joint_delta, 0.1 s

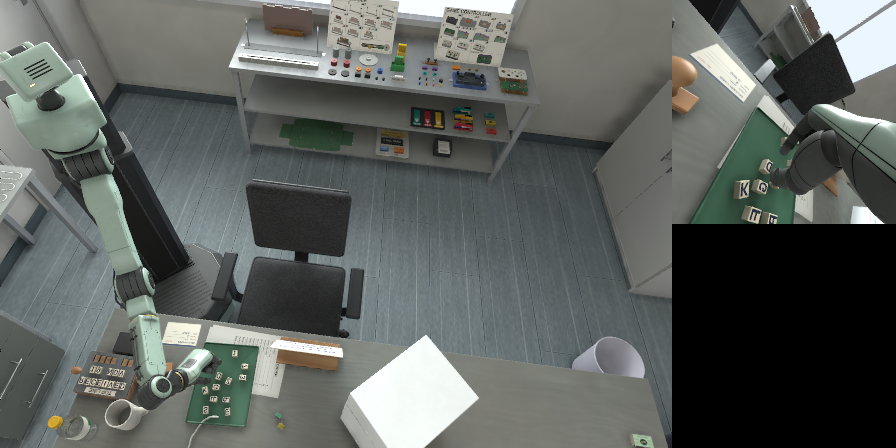R joints 11 48 49 39 -114 -139, 697 1 74, 25 22 -94, -66 75 0, 14, tips 19 33 149, 20 79 151, 8 53 90, -13 48 80. Torso joints 578. Base. Camera 1165 103 1500, -43 35 -84, 57 82 5

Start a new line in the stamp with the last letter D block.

R495501495497499486500t500500500i500500500m500500500r500500500 B500500500
